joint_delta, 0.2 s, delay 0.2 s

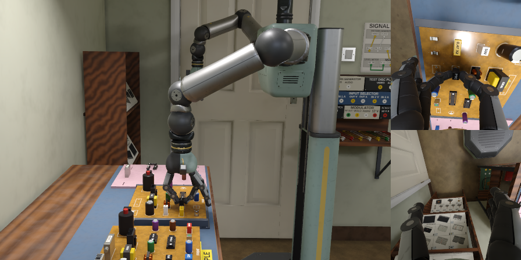R joints -17 119 15 128 -69 18 49, 390 -395 1023, 0 0 -100, 0 100 0, 126, tips 0 -75 145, 23 74 147, 0 74 147, -23 74 147. L joints 95 73 -123 94 -63 0 -69, 441 502 812, -1 0 -100, 100 1 -1, 9, tips 0 14 144, 23 -79 145, 0 -13 145, -23 -78 145. Torso joints 746. Base. Camera 410 1599 1237, -1 -98 -19, -100 0 1

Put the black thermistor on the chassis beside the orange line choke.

L496499500499504499501491t500492496i500500500m500513494r500500500 B500500500
